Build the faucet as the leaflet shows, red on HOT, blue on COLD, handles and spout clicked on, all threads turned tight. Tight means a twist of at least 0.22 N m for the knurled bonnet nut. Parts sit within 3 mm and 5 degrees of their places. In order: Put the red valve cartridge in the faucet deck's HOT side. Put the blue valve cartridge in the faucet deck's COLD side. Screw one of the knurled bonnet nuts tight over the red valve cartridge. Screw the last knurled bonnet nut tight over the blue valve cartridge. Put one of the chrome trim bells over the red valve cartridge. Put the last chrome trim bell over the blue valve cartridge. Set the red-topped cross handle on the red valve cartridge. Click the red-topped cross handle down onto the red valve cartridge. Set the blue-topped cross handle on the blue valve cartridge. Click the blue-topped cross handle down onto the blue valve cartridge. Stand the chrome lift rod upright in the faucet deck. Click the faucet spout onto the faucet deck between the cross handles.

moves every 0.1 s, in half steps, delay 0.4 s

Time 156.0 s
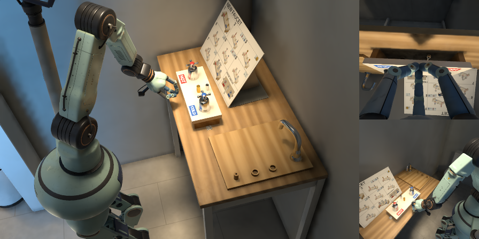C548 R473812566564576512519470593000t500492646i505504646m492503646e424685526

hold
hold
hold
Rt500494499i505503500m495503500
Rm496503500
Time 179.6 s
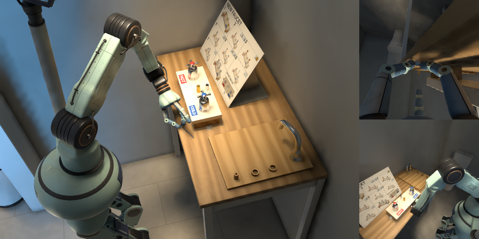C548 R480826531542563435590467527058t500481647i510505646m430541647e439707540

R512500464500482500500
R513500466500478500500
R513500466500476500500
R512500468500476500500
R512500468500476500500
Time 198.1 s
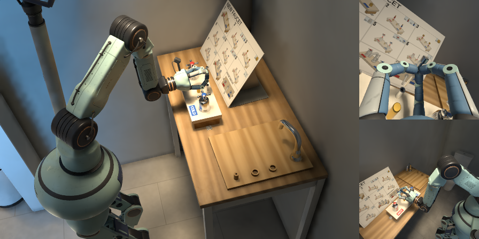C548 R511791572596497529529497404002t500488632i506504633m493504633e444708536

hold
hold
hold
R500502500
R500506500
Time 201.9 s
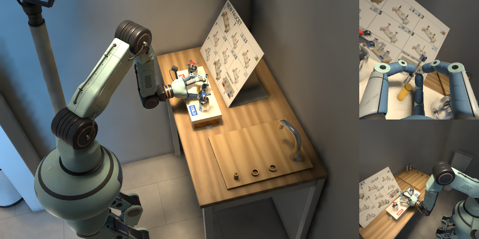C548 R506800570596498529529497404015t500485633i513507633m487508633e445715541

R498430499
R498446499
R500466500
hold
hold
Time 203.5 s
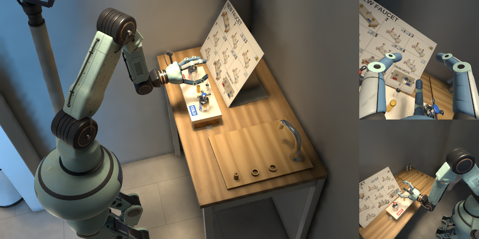C548 R504778569596497529529497404116t500431650i556532650m444532650e437696531

R503496499500502500500t500507501i494497500m506496500
R510482492500506500500t500515500i490494500m510494500
R522468479503512499500t500513500i490494500m510494500
R540464459504522500500t500509499i491495499m509495499
R554466443504532500500t500505499i491495499m509495499
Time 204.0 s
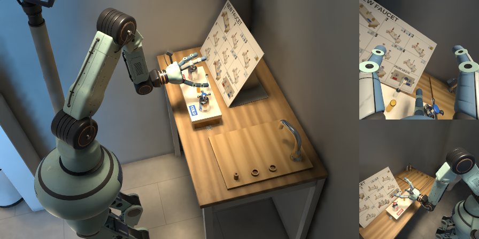C548 R504778569596497528528497404142t500419647i569540647m431540647e436695531

R557472431504536500500t500504500i491494500m510494500
R557478427507538499500t500505500i490494500m511494500
R552482423507540499500t500506500i489494500m511493500
R549486419508542501500t500508500i490494500m510494500
R544488417510542502500t500508500i490494500m510494500
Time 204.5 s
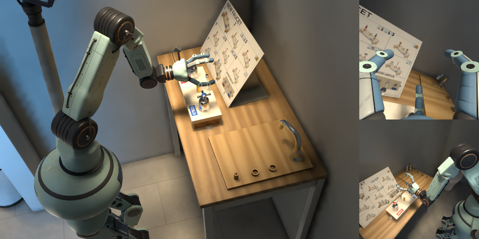C548 R516769557600497506506501400110t500435647i554531646m447531646e437691524

R538488414511542500500t500509500i490494500m511494500
R533490412511544500500t500508500i490494500m510494500
R529492410512546503500t500509500i490494500m510494500
R524492408515546505500t500511500i490494500m510494500
R518490407518546504500t500512500i491495500m506497500
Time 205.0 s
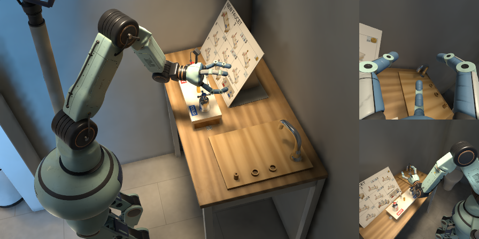C548 R529765533595498468468509406080t500446647i539523647m461522647e441691520

R511492406519550502500t500512500i496498500m504498500
R507494407523552504500t500512500i496498500m503498500
R502496407527554503500t500505499i493496498m508496498
R496494411530556502500t500520492i472484486m528484486
R493496418533558504500t500508498i491495497m508495497
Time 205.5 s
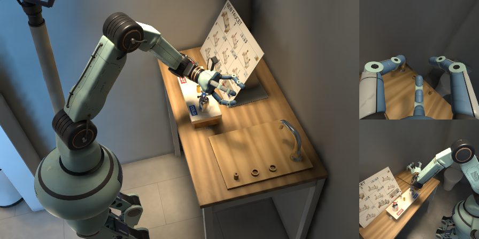C548 R534763506572509431431520430050t500462647i526515647m473516647e446691514

R491498426536556503500t500521492i479488488m520488488
R491500437539554500500t500493504i516509507m485509507
R492500448543554497500t500492504
R497502462544552495500i517510508
R502506470546550494500
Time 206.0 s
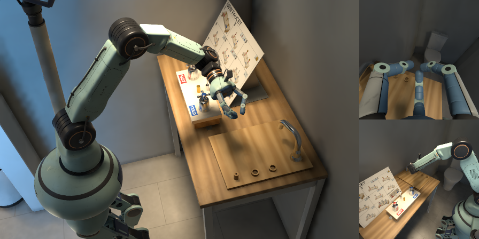C548 R531763482529535411407531482012t500480643i509505640m490506640e450691505

R513508482547546493500
R520510489549544489500
R530514496550542485500m499500500
R542518499551542483500
R552522501553538480500
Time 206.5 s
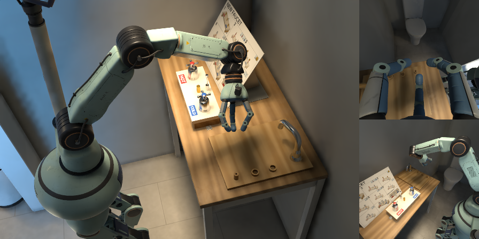C548 R531765472492570429413530540039t500472647i523513647m477514646e456693495

R561530501553536475500
R565542501551532475500
R564550498544526476500
R545550496531518481500
R522544499516510489500
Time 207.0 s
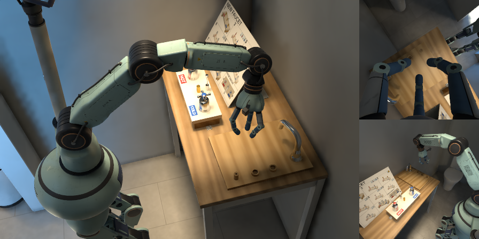C548 R543771474488596475440513579039t500472647i524514647m476514646e464699484

R508526501
hold
R500502500501500498500
hold
hold
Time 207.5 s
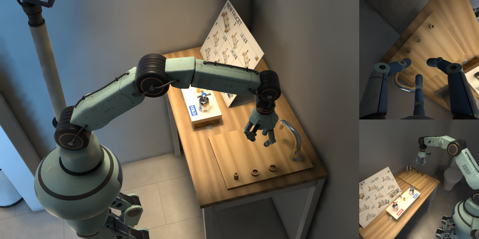C548 R553782474499600500453500588040t500472647i524514647m476514646e468704477

B502500500
B510500500
B524500500
B539500500
B551500500
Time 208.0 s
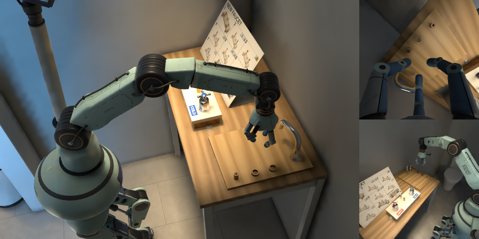C548 R553783474500600501453500588040t500472647i524514647m476514646e468704477

B556500500
B554500500
B547500500
B536500500
B521500500
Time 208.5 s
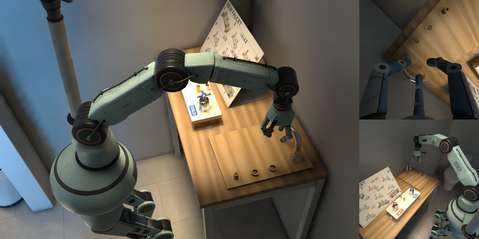C548 R575783480500600500453500588040t500472647i524514647m476514646e489703483

hold
hold
hold
hold
hold
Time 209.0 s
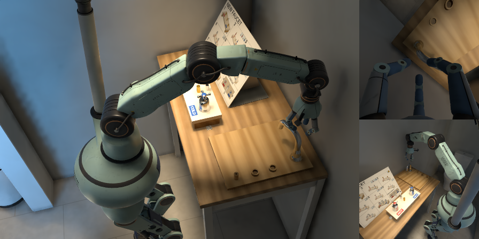C548 R591783485500600500453500588040t500472647i524514647m476514646e505704488

hold
hold
R496518498
R497536497
R499546497
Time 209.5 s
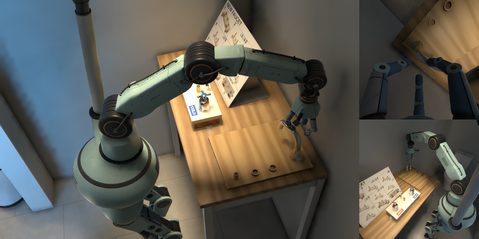C548 R590783484500600500453500588040t500472647i524514647m476514646e504704488

R501546498
R500548500
R500548500
R500544500
R500534500
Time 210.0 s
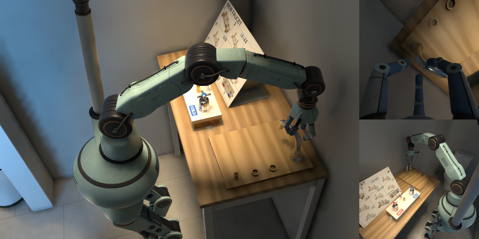C548 R590792484500600500453500588040t500472647i524514647m476514646e506706487

R500516500
hold
R500500500
hold
hold
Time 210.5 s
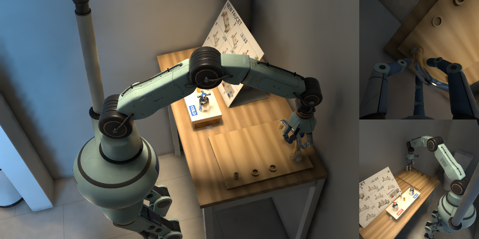C548 R590802484500600500453500588040t500472647i524514647m476514646e508709487

hold
R498500499
hold
R498500499
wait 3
Rt500505500i495497500m504498500
hold
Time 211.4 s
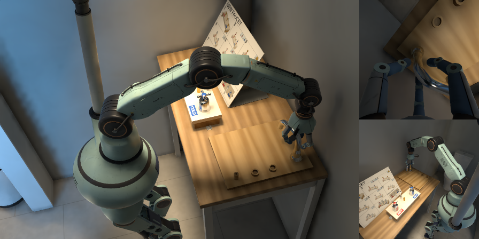C548 R589802484500600500453500588040t500472647i524514647m476514646e508709487

Rt500505500m504498500
Rt500505500i495497500m504498500
Rt500505500i495497500m504498500
Rt500505500i495497500m504498500
Rt500505500i495497500m504497500
Rt500505500i495497500m504497500
Rt500507497i490495495m509495496
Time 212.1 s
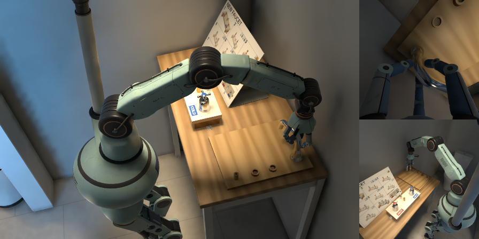C548 R589802484500600500453500588025t500480647i517510647m481511647e508709487

Rt500522486i473485479m527485481
Rt500534475i460477460m540477462
Rt500536471i458475453m543475455
R500488500t500535473i459476455m542475457
R499470502
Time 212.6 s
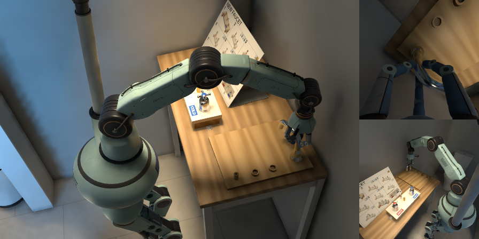C548 R589802484500600500453500588018t500484646i513508647m484509647e508709487

R500456500t500534474
R500452500
R493448501500498500500
R482440505499494502500
R458436516499486502500
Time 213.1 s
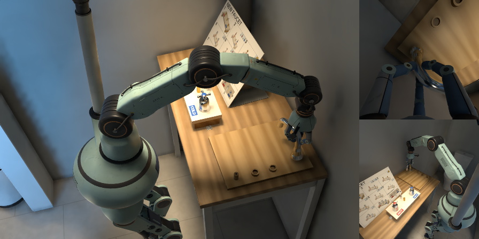C548 R589797484500600500453500588016t500486645i512508646m485510646e507707487

R429438527499478502500
R407442537501474503500
R400452543501472503500
R401460550501468503500
R401464554501466503500
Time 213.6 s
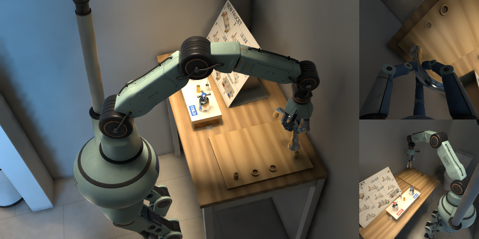C548 R583783486500600500447500585016t500486645i512508646m485510646e501699488

R401468561500466504500
R403472564502466505500t500533476m542474456
R408476568502466505500
R410478574502466505500
R412482579502464505500
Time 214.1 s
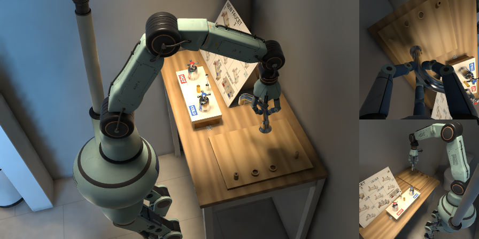C548 R556771499499600499425500566016t500486645i512508646m485510646e478679493

R414486584503464503500
R421488588503466503500
R426490592502466505500
R431496596502464505500
R434502600503466503500
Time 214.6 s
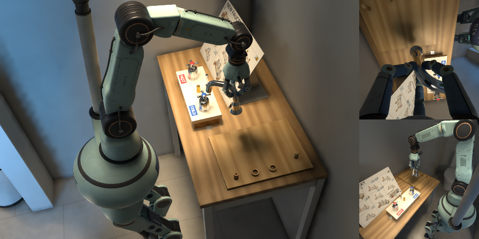C548 R529766521497600499407497535016t500486645i512508646m485510646e455669496

R439506602503466503500
R444512604502466505500
R450526602504468506500
R456540599505472504500
R467548577503478503500
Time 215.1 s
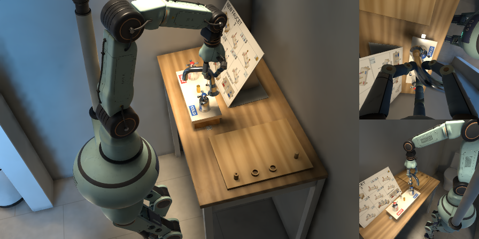C548 R510765547495600498400495504016t500486645i512508646m485510646e450668499

R482550549502486501500
R492538523502494501500
R497518507
hold
hold
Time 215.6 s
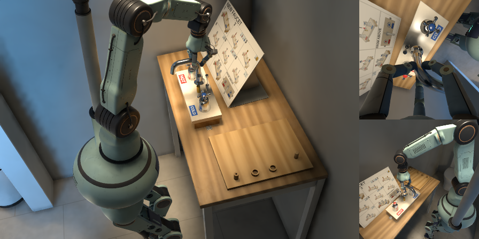C548 R500776569494600498402493481016t500486645i512508646m485510646e456672511

R502506501501500507500t500534474i457476451m543474452
R504516500500500511500t500535473i457475449m543473450
R504524500
R500526500
R498530499
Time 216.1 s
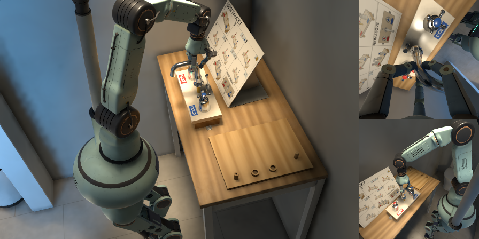C548 R500779570491600499402491480015t500486645i512508646m485510646e457673512

R500530500
R500530500i457475449m544473449
R500526500
R500520500
R500516500
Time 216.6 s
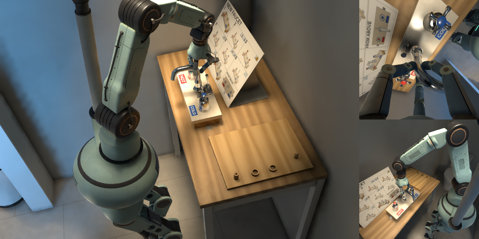C548 R500786570489599498403489480015t500486645i512508646m485510646e461675516

R500516500
R500520500
R500526500t500536471i457474450m544474452
R500528500
R500530500499500502500
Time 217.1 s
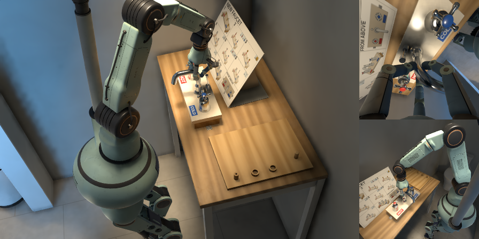C548 R500791570489599499403489480015t500486644i512508645m485510646e463677518

R500532500
R499532502
hold
hold
R497524501t500533474
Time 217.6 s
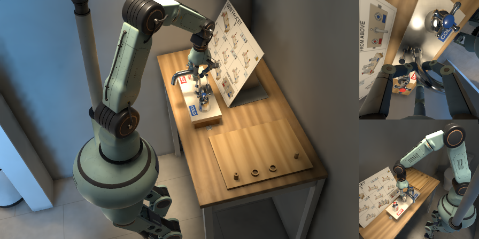C548 R500792570489599499403489480015t500488643i512509645m485512645e463677518

R497516501
R497508501
R498500499
R500496500
R500494500
Rt500535473
R500494500
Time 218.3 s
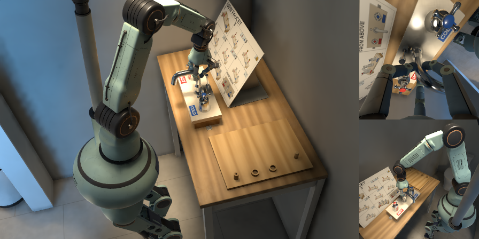C548 R500791570488599499403488480015t500487643i512508645m485512645e463677518

Rt500535472
hold
R500496500t500528480i463478465m537477467
R500494500t500510495i485491491m515491492
Rt500499500i501500500m499500500
R500492500t500497500i502501500m498501500
R500488500t500496500i503502500m496502500
R500480500t500480501i517510499m486507499
R500470500t500468502i531518498m472514498
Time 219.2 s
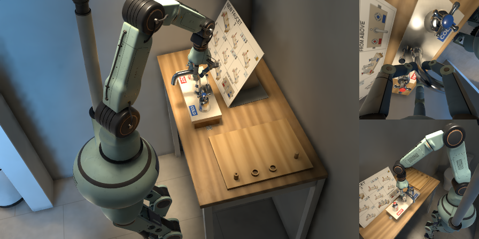C548 R500791570488599499403488480017t500486644i513508646m484512646e463676518

R500452500t500473502i528515499m476512499
R499438497i516508500m486507500
R501432494502500495500i503501500
R502436486507500490500m501499501
R502446472512500483500t500499500
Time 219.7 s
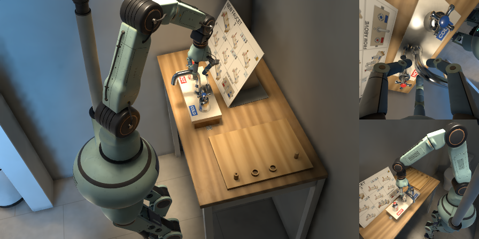C548 R500785570488599499403488480062t500462646i533520646m466521646e460674515

R504460462517500477500
R505468459519500471500
R504474458520502470500
R504478458520502470500
R505480459519500471500
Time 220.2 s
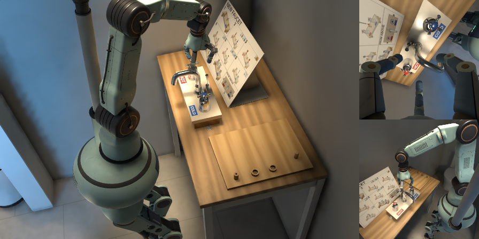C548 R501768566498600506402500480080t500453646i542524646m458524647e448668501

R504482462516500474500
R503486469514502478500
R504492482
R502498496502500496500
R502500501
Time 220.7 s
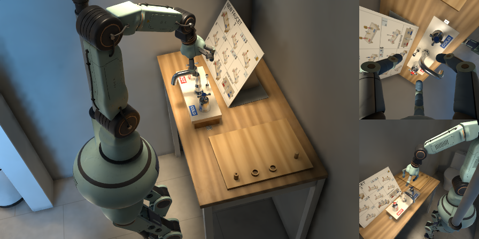C548 R503762555525594524406530483080t500452646i542524646m459524647e431665483

hold
hold
hold
hold
hold
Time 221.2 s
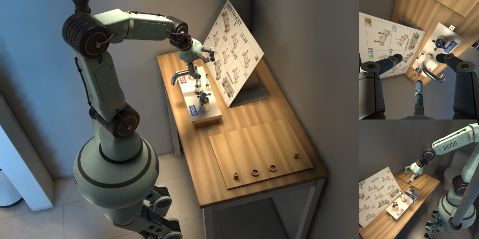C548 R504760552533590528409538486080t500452646i542524646m459524647e427665480

hold
hold
hold
hold
hold
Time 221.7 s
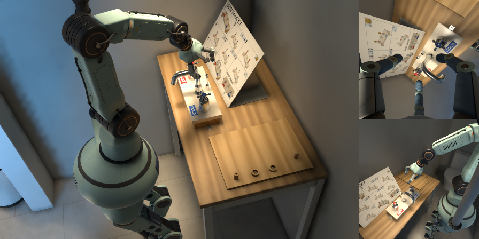C548 R504760552533590528409538486080t500452646i542524646m459524647e427665480

hold
hold
hold
hold
hold
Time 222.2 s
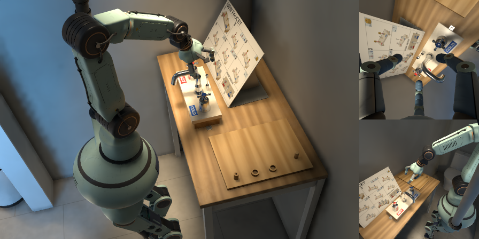C548 R504760552533590528409538486080t500452646i542524646m459524647e427665480

done
